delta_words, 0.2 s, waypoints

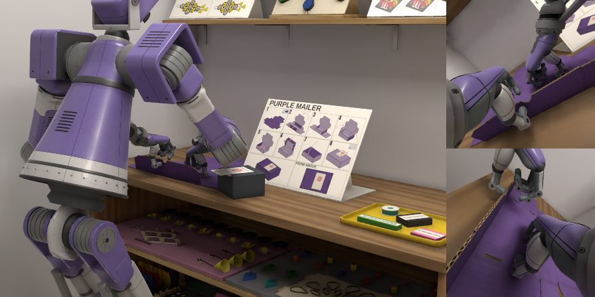R -92 524 2143, 6 100 7, -61 -2 80, 26, tips 16 19 107, 16 75 108, 7 44 74, -10 40 66. L -200 477 2151, 25 93 27, -63 37 -69, 20, tips 16 -18 106, 18 -63 108, 6 -43 74, -10 -40 66. Base. Camera 524, 0 19 98, 100 0 0

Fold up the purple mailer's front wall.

R down 6 near 3 tipnear 1 open 6t501497502i499503502m499500500r499500500 L left 8 down 5 near 8 tipnear 4 tipleft 4 close 2t499499501i501505500m500500500r500500500 B500500500
